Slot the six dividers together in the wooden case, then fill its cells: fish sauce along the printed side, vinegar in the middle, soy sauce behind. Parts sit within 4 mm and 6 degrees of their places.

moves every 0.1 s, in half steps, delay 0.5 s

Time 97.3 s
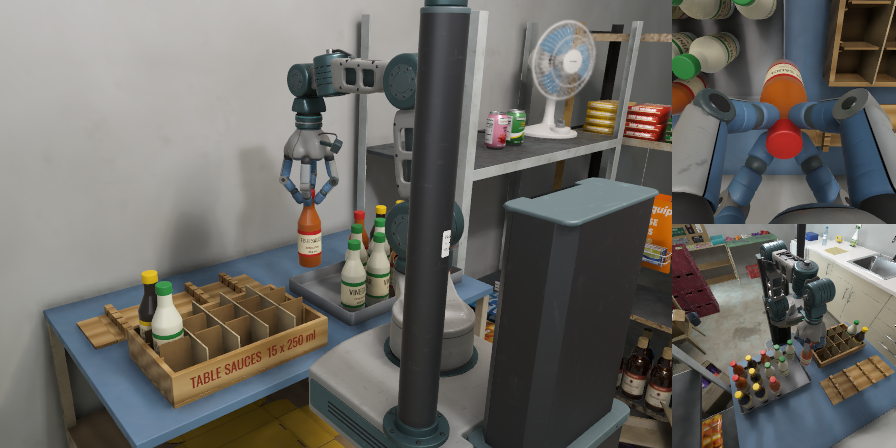C519 R484586551500600501400500508019t500481655i519500655m500519655r481500655e537517502

R443498400
R443498400
R443498400
R443498402
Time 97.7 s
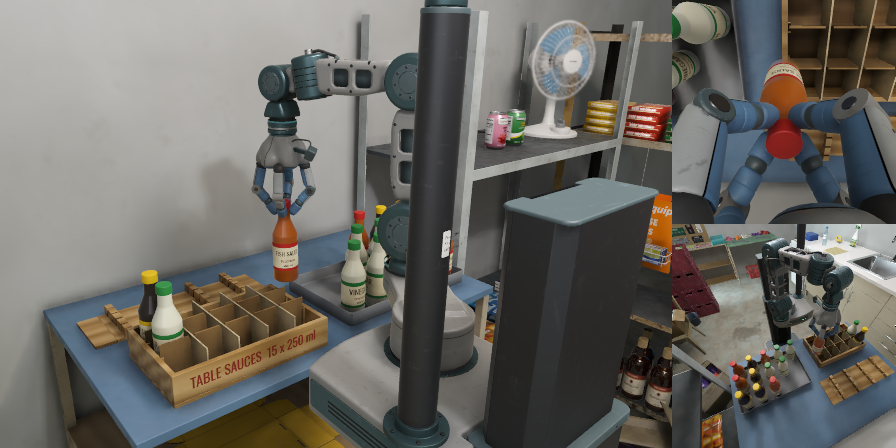C519 R472586530500600501400500508019t500481655i519500655m500519655r481500655e536516497

R443496402
R443496400
R443498400
R445498403
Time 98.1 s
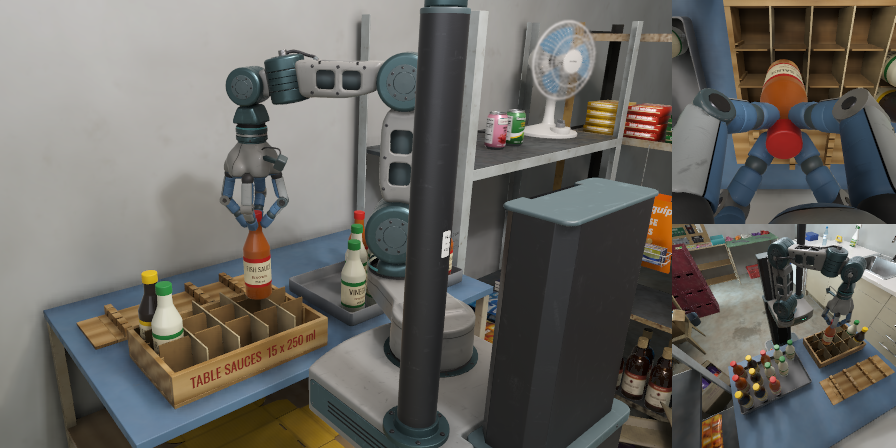C519 R460586509500600501400500508019t500481655i519500655m500519655r481500655e531516495

R448498408
R451498417
R464496439
R479496463
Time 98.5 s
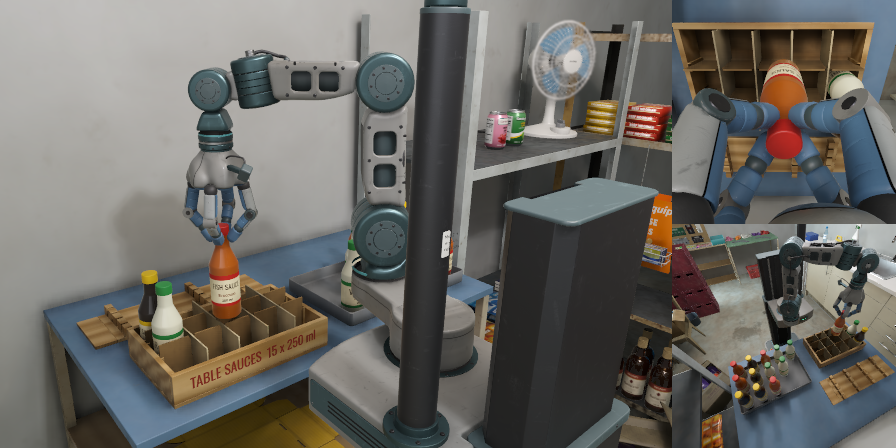C519 R447586487500600501400500508019t500481655i519500655m500519655r481500655e521516492

R492498483
hold
hold
hold
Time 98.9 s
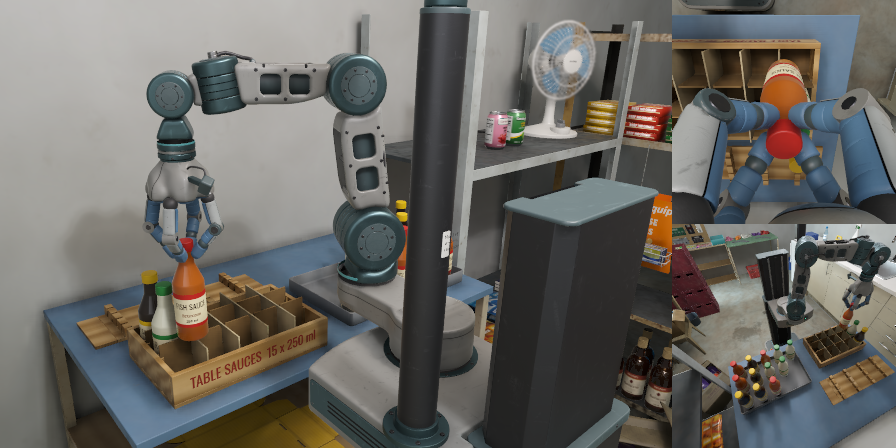C519 R436586468500600501400500508019t500481655i519500655m500519655r481500655e508517485

hold
hold
R502506501
R501518502501500502500
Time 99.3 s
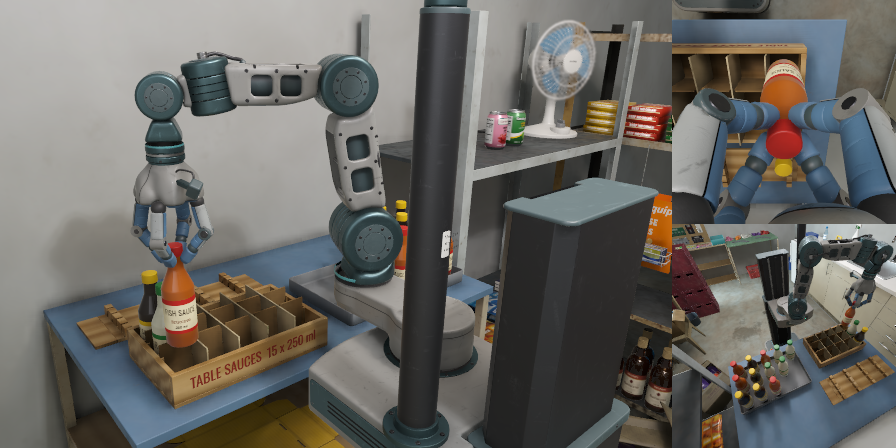C519 R434586465500600500400500508019t500481655i519500655m500519655r481500655e504517483

R501524502
R502526501
R500540500
R500556500
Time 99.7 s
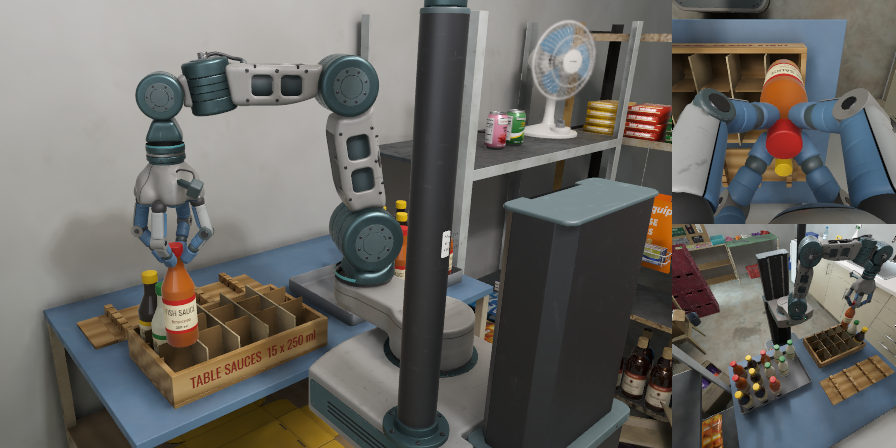C519 R434586465500600500400500508019t500481655i519500655m500519655r481500655e504517483

R502566501
R502564501
R502548501
R500532500t500519490i470499480m500469479r531499479
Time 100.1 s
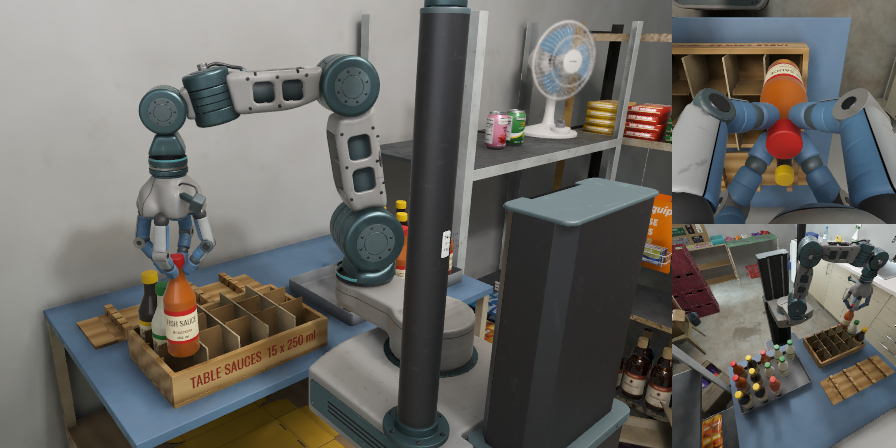C519 R434592465499600501400499508019t500481655i519500655m500519655r481500655e504517483

R500518500t500506497i489500494m500488494r511500494
R500506500t500499500i501500500m500501500r499500500
Rt500497500i503500500m500503500r497500500
Rt500496500i504500500m500504500r496500500
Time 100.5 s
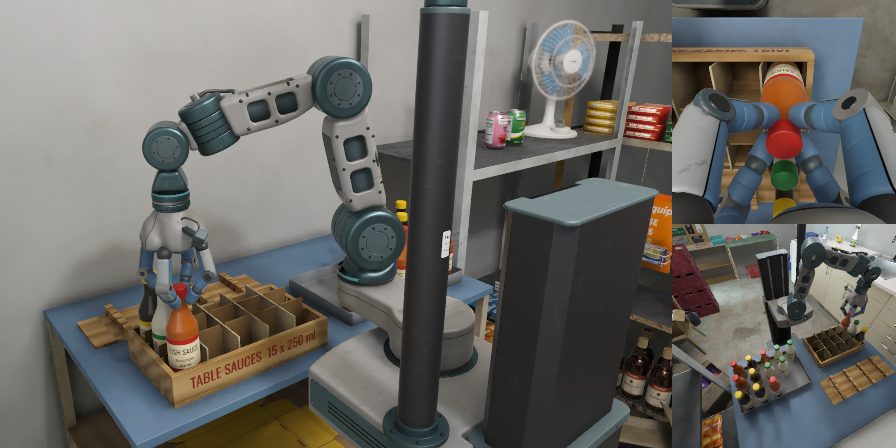C519 R435607465499600501400499508019t500481655i519500655m500519655r481500655e501518483

hold
Ri501500500
R500498500t500498501i502500501m500503501r498500501
R500486500t500497501i503500501m500504501r496500501
R500468500t500496502i504500502m500504502r496500502
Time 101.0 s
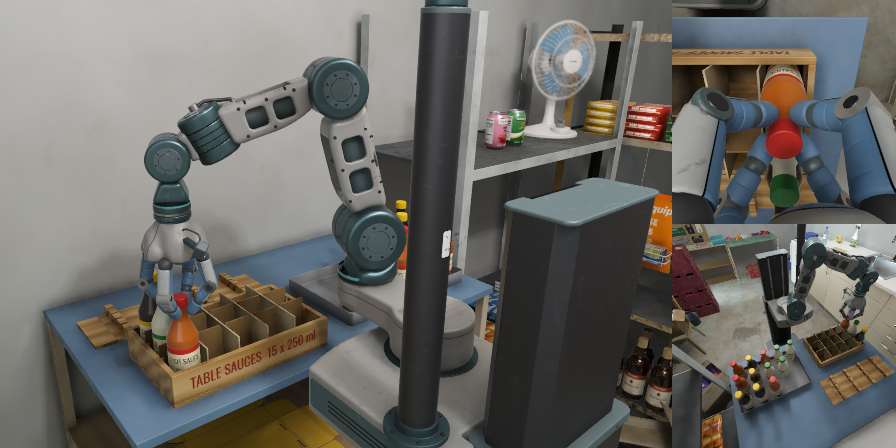C519 R434610465499600501400499508025t500478655i522500655m500522656r478500655e500519483

R502440501t500496501i504500501m500504501r496500501
R503422503t500497501i503500501r497500501
R514428518i502500501
R528450536
R546476562
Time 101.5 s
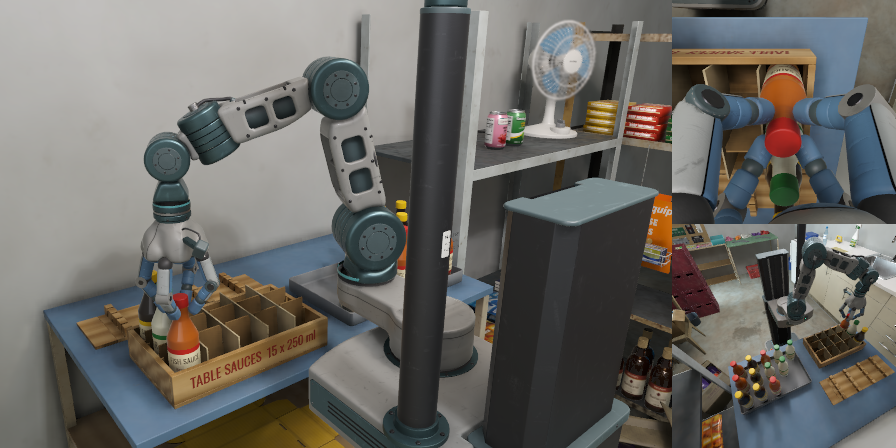C519 R434609465499600501400499508032t500475656i525500655m500525656r475500656e500518483

R560496578i501500500
R568504586e571498537
R570506589
R572506589
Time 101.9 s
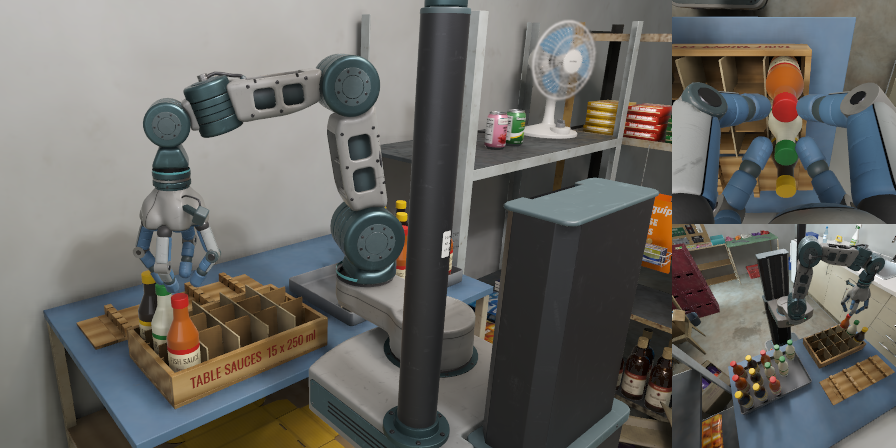C519 R436595467499600501400499508039t500471657i528500657m500529657r471500657e506517484

R570506589
R568506588501500498500
R570506589
R568506588
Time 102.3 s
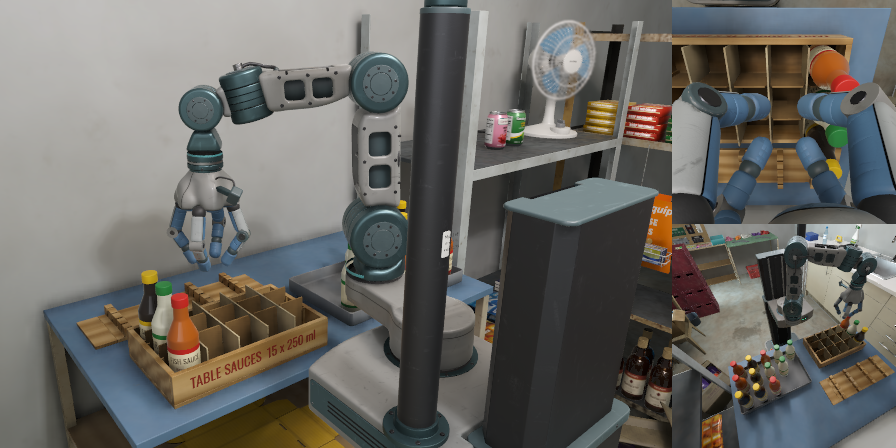C519 R447592482499600501400499508040t500471657i529500657m500529657r471500657e519516491

R570506589
R570506589501502498500
R570506589
R568506588501500498500
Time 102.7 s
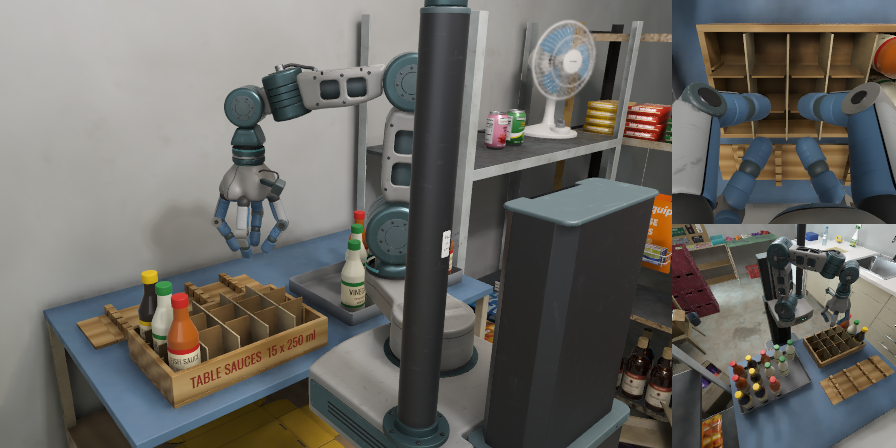C519 R463594501499600500400499508040t500471657i530500657m500529657r471500657e534517494

R568506588
R568506588
R570506589
R570506589
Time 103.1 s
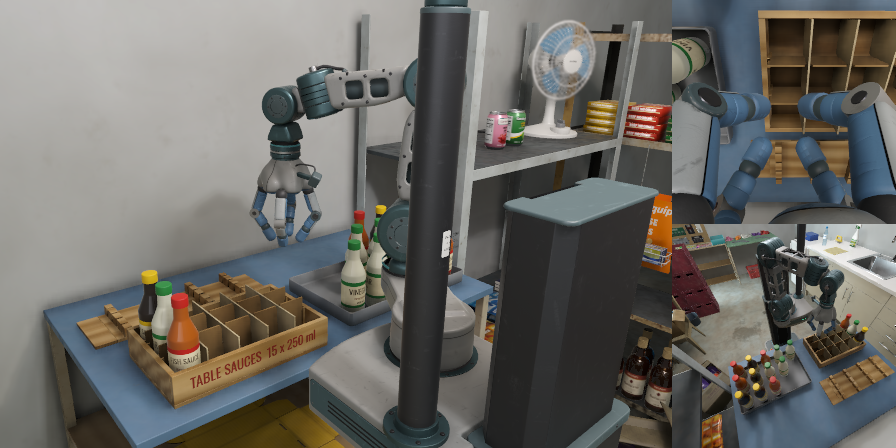C519 R478595520499600500400499508040t500471657i530500657m500529657r471500657e544517494

R568506588
R564506585
R558506577
R543504557
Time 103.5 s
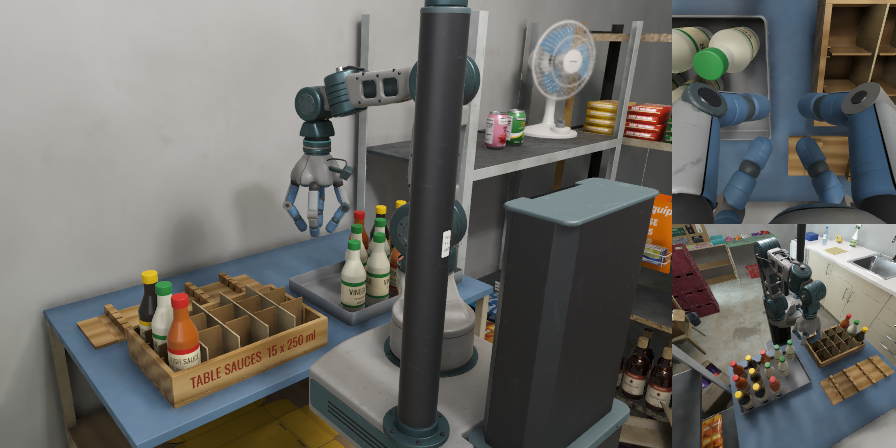C519 R492596539500600499400500508040t500471657i530500657m500529657r471500657e547516495

R526502536
R510500515
hold
hold
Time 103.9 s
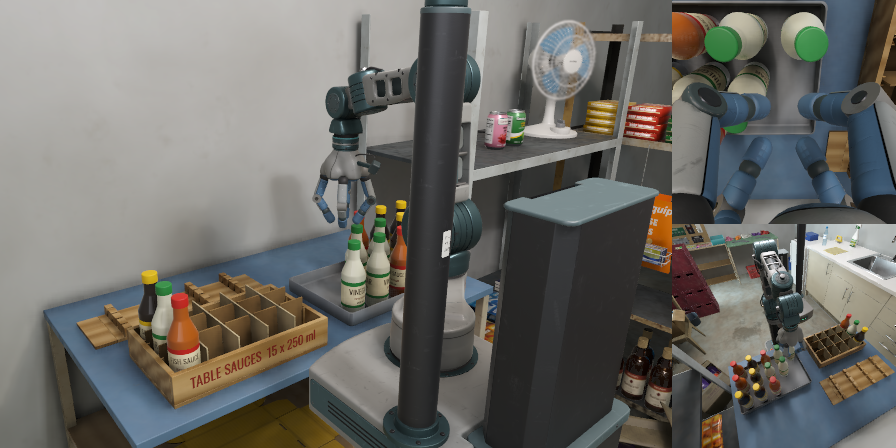C519 R507598558500600499400500508040t500471657i530500657m500529657r471500657e548517501

R498500499
hold
R500508500
R498524499
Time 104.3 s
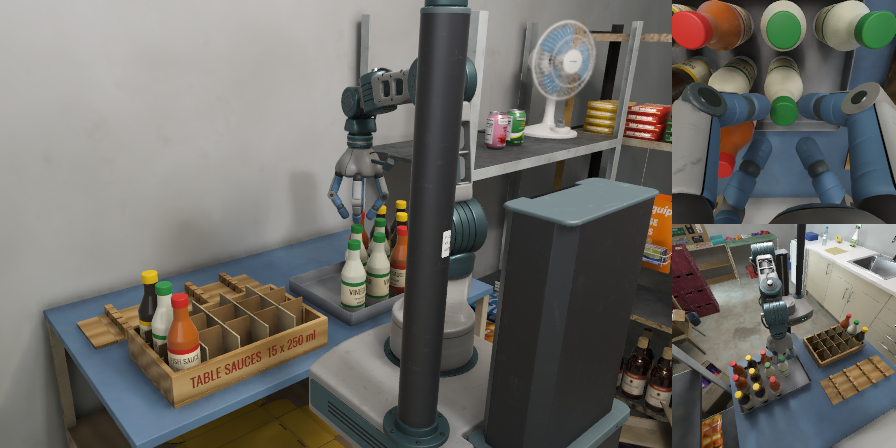C519 R514598567500600500400500508040t500471657i530500657m500529657r471500657e548517505

R498542499
R500554500e499504518
R500546500t500511500i489500500m500489500r511500500e500504516
R502526501e500504508
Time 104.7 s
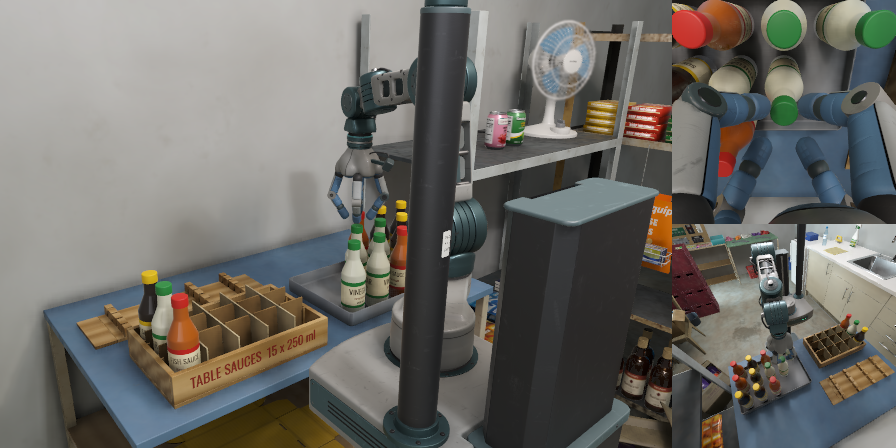C519 R514598567500600500400500508040t500471657i530500657m500529657r471500657e548517505

R500512500t500503500i497500500m500498500r502500500
Rt500507496i487500494m500487494r513500494
Rt500518489i472500482m500472482r528500482
Rt500529482i458500469m500458469r542500469
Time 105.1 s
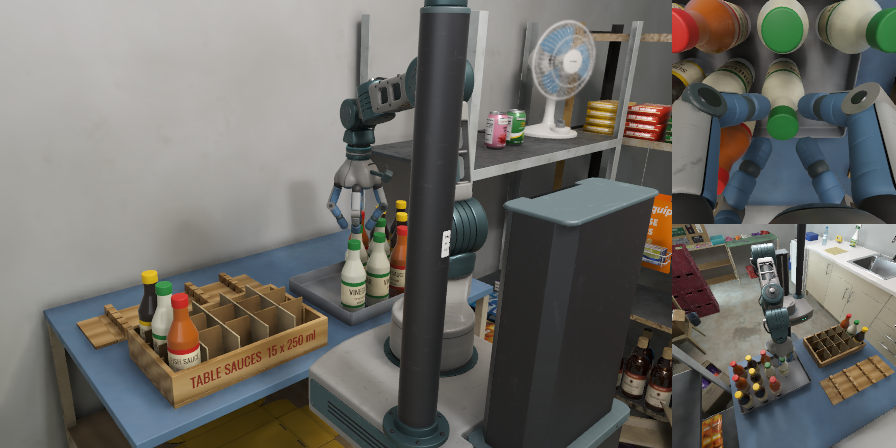C519 R514607567500600500400500508040t500471657i530500657m500529657r471500657e547518507

Rt500528482m500459469r541500469
Rt500527483i460500470m500460470
R500488500
R500474500
